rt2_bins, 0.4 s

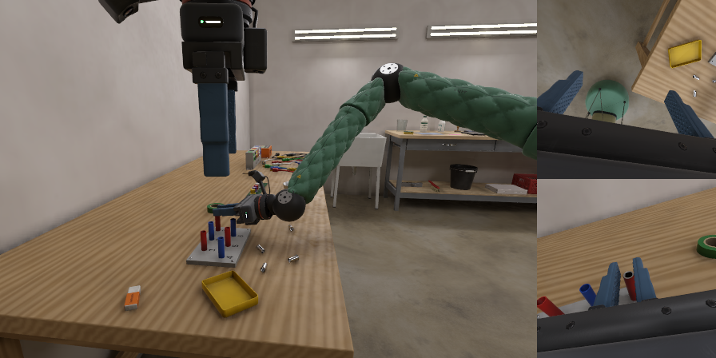R 896 -553 75, 92 -34 -18, -34 -94 2, 19. L 831 -50 325, 0 0 -100, 0 -100 0, 110. Camera 802 251 371, -6 -97 -25, -100 6 0

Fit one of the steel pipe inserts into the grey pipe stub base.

0 128 129 130 128 128 128 255 128 128 128 128 128 128 0
